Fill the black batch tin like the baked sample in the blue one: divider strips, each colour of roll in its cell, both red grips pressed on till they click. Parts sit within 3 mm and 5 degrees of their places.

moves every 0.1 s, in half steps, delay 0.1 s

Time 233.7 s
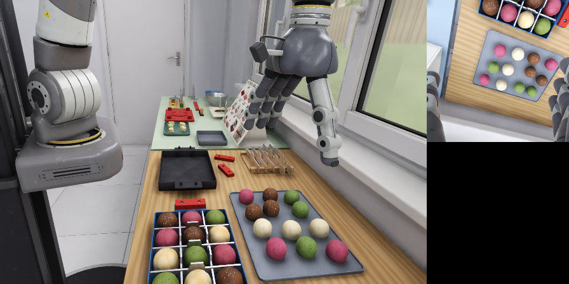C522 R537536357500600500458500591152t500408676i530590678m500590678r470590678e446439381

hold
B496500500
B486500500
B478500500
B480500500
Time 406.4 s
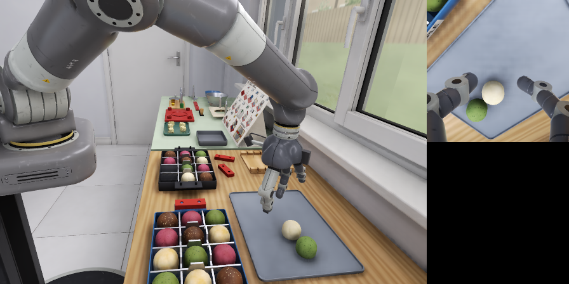C522 R547592387500600501559499581054t500460676i530622659m500537678r470625657e473484336

R537522465e515526498
R517516484
R506506495
hold
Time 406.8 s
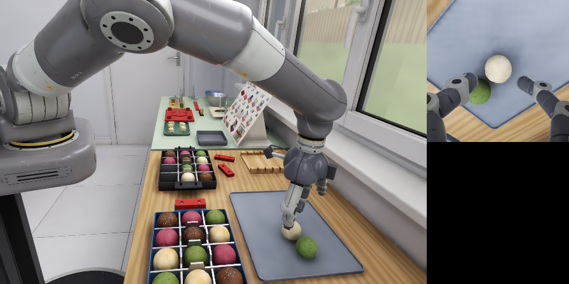C522 R557596378499600501559499580054t500460676i530622659m500537678r470625657e476489335

R499500502
hold
hold
R499514502
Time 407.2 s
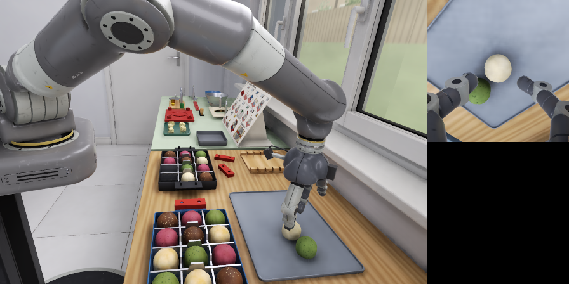C522 R557596378500600501559499581054t500460676i530622659m500537678r470625657e476489335

R499532502
R499538502
R499534502501502498500
R499518502
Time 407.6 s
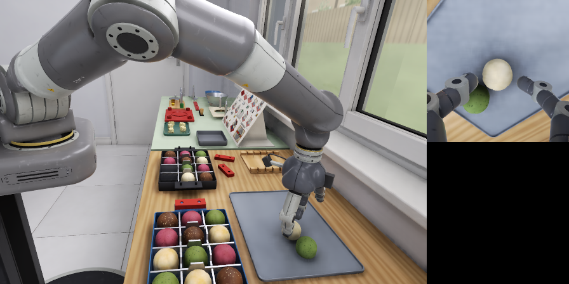C522 R557603379500600501559499580054t500460676i530622659m500537678r470625657e477492335

R500506500
hold
Rt500504500i500503498m500496500
Rt500512500m500488500
Rt500512500m500488500
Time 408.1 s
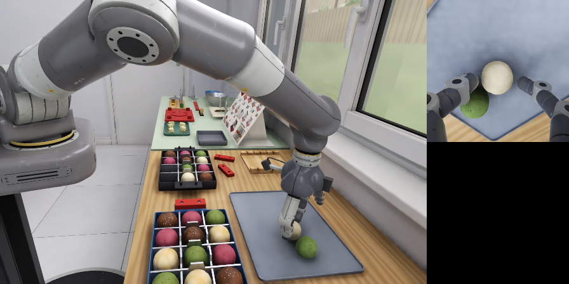C522 R557604379501600501560499580051t500462676i530623658m500535678r470625657e478493335

Rt500512500m500488500
Rt500501499m500498499
Rt500501499i500495504m500496498r500496504
Ri500493506r500494505
Rt500505499i500493506m500493498r500493505
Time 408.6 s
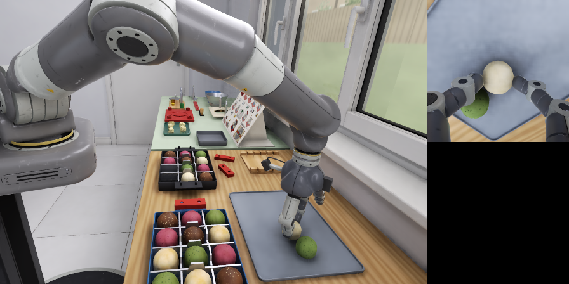C522 R557604379501600501560499580038t500468676i530624658m500529679r470624658e478493335

Ri500493505r500495504
Ri500493505r500494505
Ri500494504r500494505
R500496500r500495503
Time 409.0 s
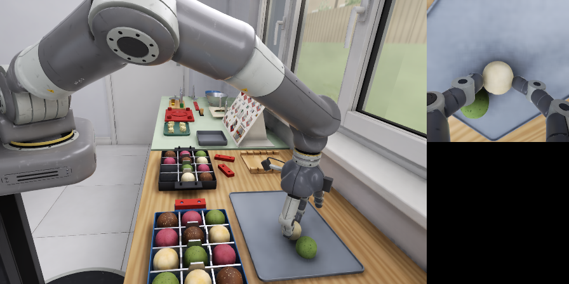C522 R557604379501600501560499580037t500468676i530614665m500529678r470617664e478493335

R500474500r500499500
R498448501i500499501r500500499
R492430506r500499501e480464503
R481430515e477462502
